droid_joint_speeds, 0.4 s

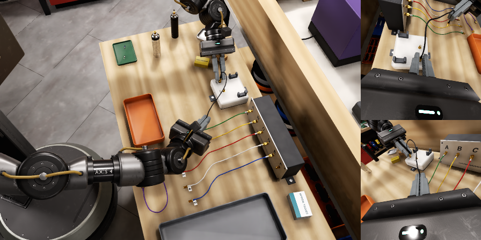R joints 63 -17 -74 22 -27 25 -140, 648 241 879, 19 92 -34, 98 -21 0, 1. L joints 79 54 -122 59 1 48 -110, 638 431 860, 39 -71 -59, -87 -49 0, 9. Torso joints 743. Camera 770 -270 1758, -19 47 -86, 94 35 -1

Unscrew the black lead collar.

[0.01, -0.02, -0.02, -0.05, 0.01, 0.04, 0.01, 1.00, -0.01, 0.00, 0.02, 0.02, 0.00, -0.05, 0.02, 1.00, 0.000]
